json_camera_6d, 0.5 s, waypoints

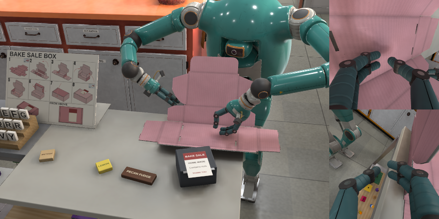R 41 -30 1491, 80 59 12, 13 3 -99, 13, tips 0 -16 146, 12 14 147, -12 15 147. L 212 70 1326, -51 61 61, -81 -58 -10, 13, tips 0 16 145, 12 -15 146, -12 -15 147. Base. Camera 1600, -5 -83 -55
{"right": {"position": [0.041, -0.030, 1.491], "rotation": [0.587, -0.808, 0.050, 0.130, 0.033, -0.991], "gripper": 0.013, "thumb": [0.000, -0.016, 0.146], "index": [0.012, 0.014, 0.147], "middle": [-0.012, 0.015, 0.147]}, "left": {"position": [0.212, 0.070, 1.326], "rotation": [-0.291, 0.545, -0.786, -0.811, -0.577, -0.100], "gripper": 0.013, "thumb": [0.000, 0.016, 0.145], "index": [0.012, -0.015, 0.146], "middle": [-0.012, -0.015, 0.147]}, "base": [0.000, 0.000, 0.000]}

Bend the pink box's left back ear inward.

{"right": {"position": [0.034, -0.031, 1.495], "rotation": [0.564, -0.822, 0.074, 0.169, 0.027, -0.985], "gripper": 0.014, "thumb": [0.000, -0.016, 0.146], "index": [0.012, 0.014, 0.147], "middle": [-0.012, 0.015, 0.146]}, "left": {"position": [0.215, 0.086, 1.337], "rotation": [-0.212, 0.550, -0.808, -0.825, -0.543, -0.154], "gripper": 0.014, "thumb": [0.000, 0.015, 0.146], "index": [0.012, -0.015, 0.146], "middle": [-0.012, -0.015, 0.146]}, "base": [0.000, 0.000, 0.000]}
